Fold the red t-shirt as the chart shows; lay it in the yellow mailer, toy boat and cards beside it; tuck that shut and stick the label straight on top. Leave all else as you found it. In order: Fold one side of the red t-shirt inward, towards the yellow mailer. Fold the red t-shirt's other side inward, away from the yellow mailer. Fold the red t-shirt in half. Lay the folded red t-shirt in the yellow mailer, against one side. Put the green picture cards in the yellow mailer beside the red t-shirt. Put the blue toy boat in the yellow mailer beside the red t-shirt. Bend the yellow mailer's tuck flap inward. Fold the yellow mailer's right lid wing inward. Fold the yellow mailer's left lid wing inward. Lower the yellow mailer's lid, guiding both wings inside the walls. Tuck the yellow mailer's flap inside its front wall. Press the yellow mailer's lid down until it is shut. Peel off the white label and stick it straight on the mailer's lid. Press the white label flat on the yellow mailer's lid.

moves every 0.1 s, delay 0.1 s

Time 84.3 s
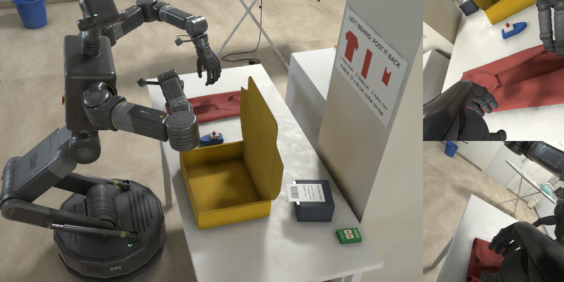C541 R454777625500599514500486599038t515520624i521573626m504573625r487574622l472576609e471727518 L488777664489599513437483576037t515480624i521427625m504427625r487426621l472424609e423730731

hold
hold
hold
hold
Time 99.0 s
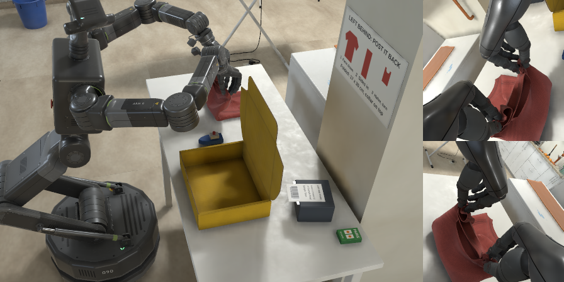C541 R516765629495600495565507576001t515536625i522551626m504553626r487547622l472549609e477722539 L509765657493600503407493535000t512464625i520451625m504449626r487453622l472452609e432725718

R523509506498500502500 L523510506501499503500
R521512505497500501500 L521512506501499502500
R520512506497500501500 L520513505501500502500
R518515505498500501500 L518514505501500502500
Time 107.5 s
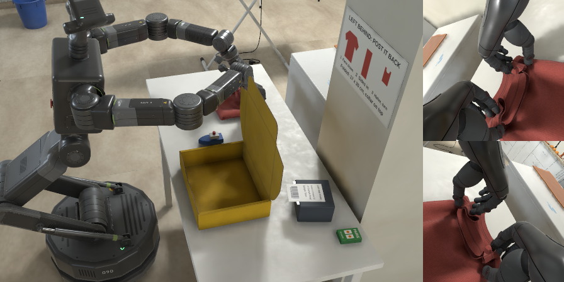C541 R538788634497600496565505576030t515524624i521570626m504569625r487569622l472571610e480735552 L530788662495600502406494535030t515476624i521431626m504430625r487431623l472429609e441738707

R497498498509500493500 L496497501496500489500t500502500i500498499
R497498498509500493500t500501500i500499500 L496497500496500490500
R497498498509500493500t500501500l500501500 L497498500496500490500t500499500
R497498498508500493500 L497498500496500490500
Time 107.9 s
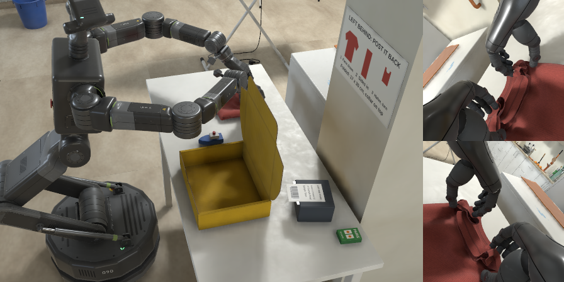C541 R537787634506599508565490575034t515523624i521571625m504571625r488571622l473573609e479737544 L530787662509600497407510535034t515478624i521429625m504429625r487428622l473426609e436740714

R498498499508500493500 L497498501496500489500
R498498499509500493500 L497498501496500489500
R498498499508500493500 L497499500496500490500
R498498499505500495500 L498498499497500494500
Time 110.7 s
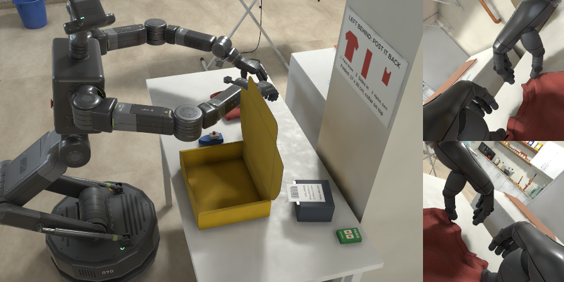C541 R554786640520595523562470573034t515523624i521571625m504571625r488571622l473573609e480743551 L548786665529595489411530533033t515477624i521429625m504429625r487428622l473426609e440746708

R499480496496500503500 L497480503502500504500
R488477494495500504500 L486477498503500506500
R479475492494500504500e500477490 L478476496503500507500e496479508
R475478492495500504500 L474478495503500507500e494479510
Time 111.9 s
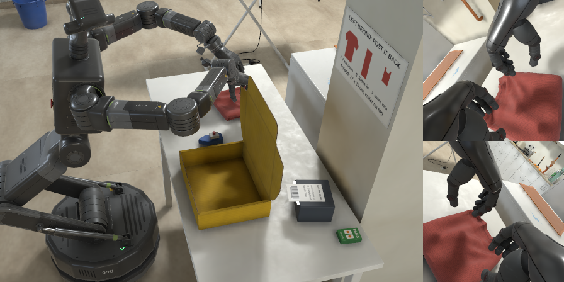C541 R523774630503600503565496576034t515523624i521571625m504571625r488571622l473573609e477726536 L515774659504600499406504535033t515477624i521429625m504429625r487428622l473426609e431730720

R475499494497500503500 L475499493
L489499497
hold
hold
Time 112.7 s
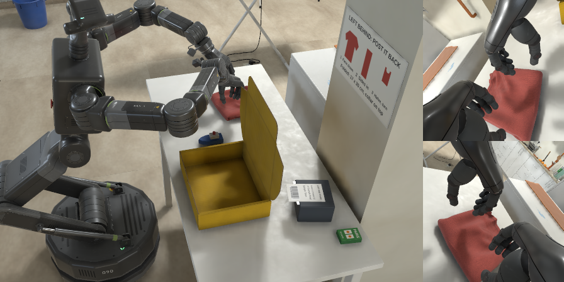C541 R516777628502600502565497576040t515519624i521575625m504575625r488576622l473577609e476726533 L508777657503600500405503530040t515480624i521425625m504425625r487425622l473422609e429730722

R495515497506502495500 L489516494498488493500
R495516497505502495500 L489515494498488493500
R495516497505502496500 L490515495498488494500
R496514498504501496500 L493513495499490495500
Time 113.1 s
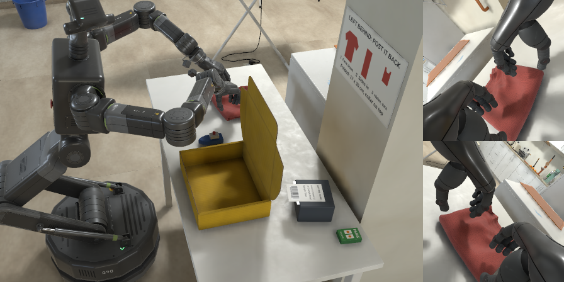C541 R515782627508599508567488574043t515518624i521576625m504576625r488577622l473578609e475730529 L505782655512599499402512515043t515482624i521424625m504424625r487423622l473421609e428733723

R497512498504501497500 L494512496499492496500
R498511499 L496511498500495497500
R499511500e500505500 L498511499
R499511501e501503502 L499511500
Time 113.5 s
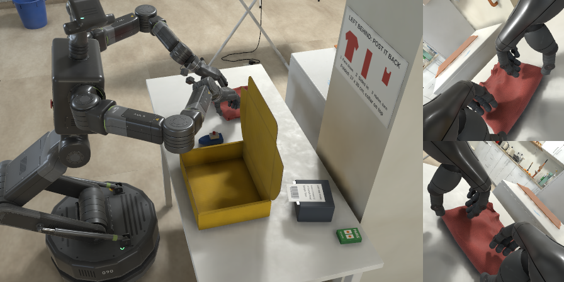C541 R514788627511599513567483572043t515518624i521576625m504576625r488577622l473578609e474735526 L503788654517599499402517506043t515482624i521424625m504424625r487423622l473421609e428738723

R499510501 L500511500
R499511501 L500511500e501504499
R499510500 L500509500
L499506500
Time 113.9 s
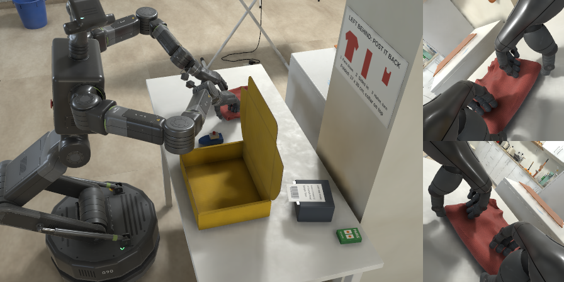C541 R514792627511599513567483572043t515518624i521576625m504576625r488577622l473578609e475736527 L504792654517599499402517506043t515482624i521424625m504424625r487423622l473421609e429740722

R499502500
hold
hold
R499499500
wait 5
Li501500500
Rm500500501
hold
hold
hold
Rt500505500i500495500m500494499r500495500l500496500 Lt500495500i499505500m500504500r500505500l500506500
R498499499 L498499500
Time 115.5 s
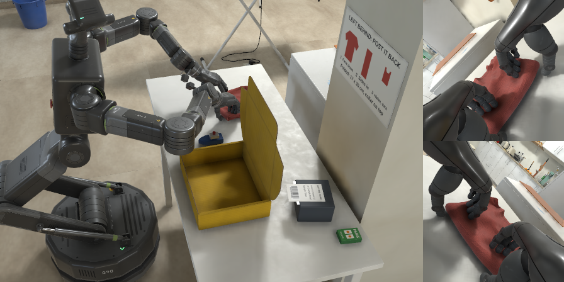C541 R514793627511599513567483572043t515518624i521576625m504576626r488577622l473578609e475737527 L503793654517599499402517506043t515482624i522424625m504424625r487423622l473421609e429740722

R497500499i500495500m500494499r500495500l500496500 L497499499i500505500m500504500r500505500l500506500
R497500499t500504500i500495500m500495500r500495500l500496500 Lt500496500i500506500m500504500r500505500l500505500
R497499499i500495500m500495500r500495500l500496500 L497500499i500506500m500504500r500505500l500505500
R497499499t500504500i500495500r500495500l500495500 L497500499t500497500i500506500m500504500r500505500l500505500
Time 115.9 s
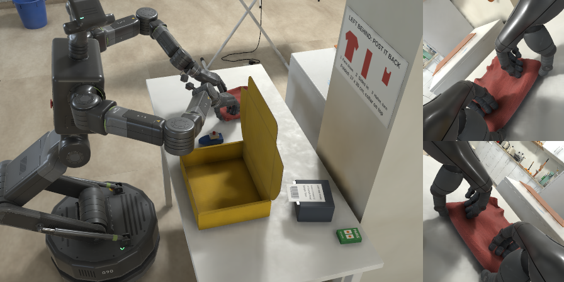C541 R514793627511599513567483572031t515523624i521569625m504569625r488570622l472573609e474737527 L503793653517599499402517506032t515477624i521430626m504429625r487430622l473429609e429740722

R497499499t500504500i500495500m500495500r500494500l500495500 Lt500496500i500506499m500504500r500506500l500505500
R497500499t500504500i500495500m500495500r500494500l500495500 L497499500t500496500i500507499m500504500r500506500l500505500
R497500499t500504500i500494500m500495500r500494500l500495500 L497499499t500496500i500506500m500504500r500506500l500504500
R497500499t500504500i500494500m500495500r500494500l500494500 L497500499t500496500i500505500m500504500r500506500l500504500
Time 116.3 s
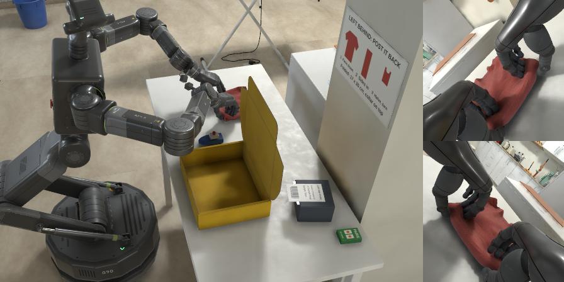C541 R513793627511599513567483572023t515526624i521565626m504565625r488565622l472567609e474737526 L502793653517599499402517506024t515474624i521436625m504433625r487435622l473435609e428741723

Rt500505500i500494500m500494500r500494500l500494500 Lt500495500i500505500m500505500r500506500l500504500
R498500499t500505500i500493500m500494500r500494500l500494500 L497500499t500495500i500507499m500505500r501506500l500504500
R497500499t499505500i500493500m500494500r500494499l500494500 Lt500495500m500505500r501507499l500504500
Rt499506500i500492499m500493499r500494499l500494500 L497500500t499495500i500507500m500505500r500507499l500504500
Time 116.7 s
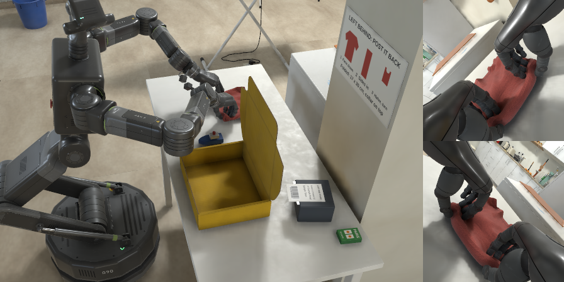C541 R512793627511599513567483572014t516531625i521558626m504560626r488557622l472559609e474737526 L501793653517599499402517506014t516469625i521441626m504439625r487443622l472440609e428741723

R498501499t499507500i500491499m500493499r500494499l500494500 Lt499494500i500506500m500505500r500506499l500504500
Rt499508499i500491498m500492499r500495500l500494500 Lt499493500i499508499m500505500r500505500l500505500
Rt499505499i500493498m500497499r500495500l501495500 Lt500492499i499504498m500506499r500505500l500505500
Rt500515496i499491497m501494498r500495500l501496500 L499501500t499496498m500506499l500505500
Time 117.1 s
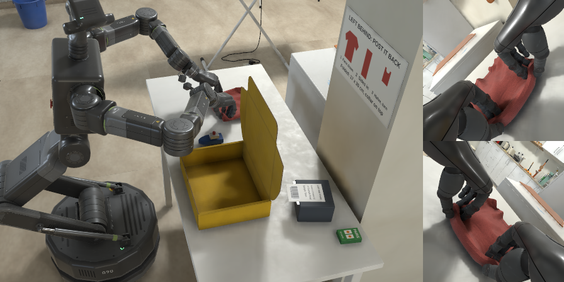C541 R512793627511598513567483572008t516532626i522553627m503556627r488551622l472552610e474737526 L501793653517599499402517506009t516467626i521443627m504443626r487450622l472445609e428741723

Rt501524492i498488495m501492496 Lt499496498m500507499l500505500
Rt502531488i498486494m501491496
Li500503499m500502499r500499500l501500500
Lt500487497i500507498m500503498r500499500
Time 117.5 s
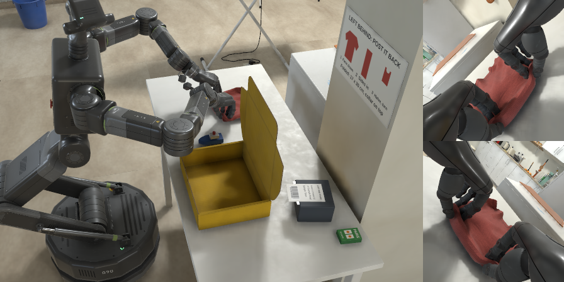C541 R512793627511598513567483572004t515533626i519550625m504553626r487549623l473549610e474738526 L501793652517599499402517506008t515467625i521443626m504446627r487452622l472451609e428741723

Lt501478493i499511496m500505497l500499500
Lt502473490i499514494m500508496
Li499515494r500501500
hold
Rm500492496
hold
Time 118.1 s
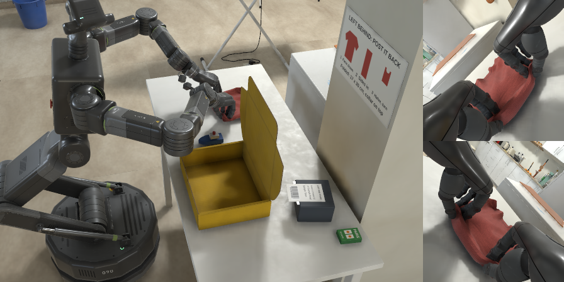C541 R512793627511599513567483572004t515533626i519550625m504553626r487549622l473549610e474738526 L501793652517599499402517506004t516463625i522444626m503446626r487451622l472450609e428741723

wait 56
R500496498 L499496501
R500491498 L499490501
R500487498t503530489 L500486502
R500485499500501499500 L500484502t502476490l500501500
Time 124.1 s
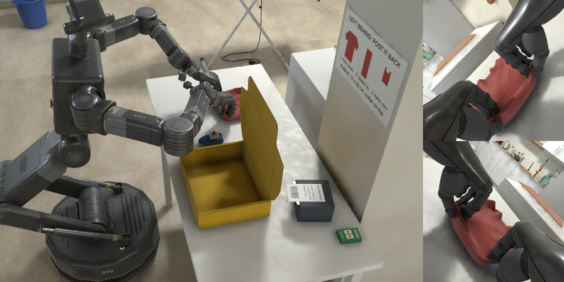C541 R512791626511599513567483572003t515533626i518550625m504552625r487548622l473549610e474736525 L501791653517599499402517506003t516463625i522444626m503446626r487451622l472450609e428739723

R501483499i501486494 L501483502
R502482500 L501481501e499488501
R503479500500501500500 L503479502500501499500e499487501
R503477500500502500500 L504477502e499487501
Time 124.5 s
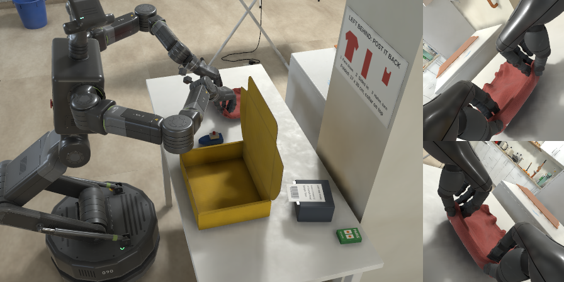C541 R513784626512598513568483571003t514533626i518550625m504552625r487548622l473549610e474733525 L502783653517599499402517506003t516463625i522444626m503445626r487451622l472451609e428735723

R504476500 L505477503500501500500e499488501
R504476501 L505475503500501500500
R504476501500501500500 L504476502
R504475500e499486502 L504475502500501500500r501502499
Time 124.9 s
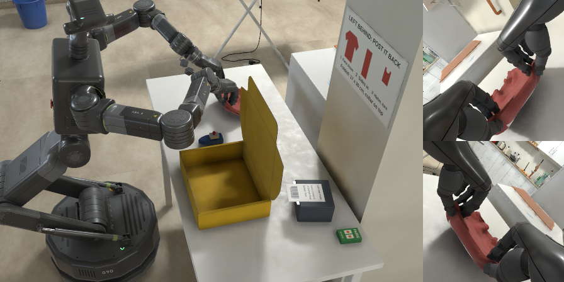C541 R514775627512598513569483570003t514533626i518550625m504552625r487548622l473549610e474729526 L504775654517599499402517507003t516463625i522444626m503445626r487451622l472451609e428730723

R503475500 L504475502
R502475499499501499500 L503475502500502500500
R501474499499502500500 L502474502
R501472500500502500500 L502471502500502500500
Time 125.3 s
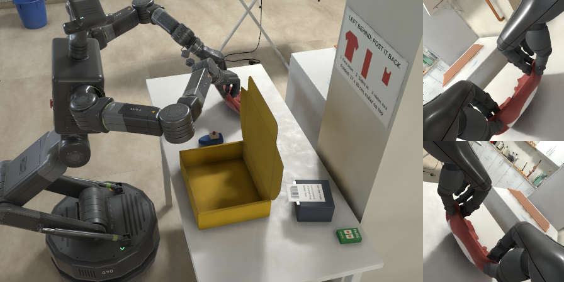C541 R516765627512599512570483569003t514533626i518550625m504552625r487548622l473549610e473723527 L506765654517599498402517509003t516463625i522444626m503446626r487451622l472451609e427726723

R501470500500502500500 L502470502
R500470499 L501469502500502500500e498484498
R498470498500502499500 L500470501
R497470497500502499500e496484500 L499469501500502499500
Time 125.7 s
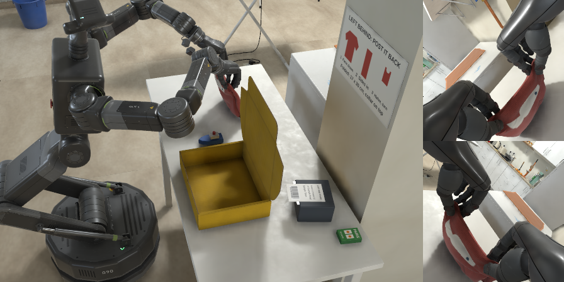C541 R516754627513598512572483567003t514533626i518550625m504552625r487548622l473549610e473718528 L507754655517599498402517512003t516463625i522444626m503446626r487451622l472451609e427720722

R495471496500502500500 L497471499500502500500
R493471495500502500500 L494471498500502500500
R490472493499502500500 L491471495
R486472491499502500500 L487472493501501500500
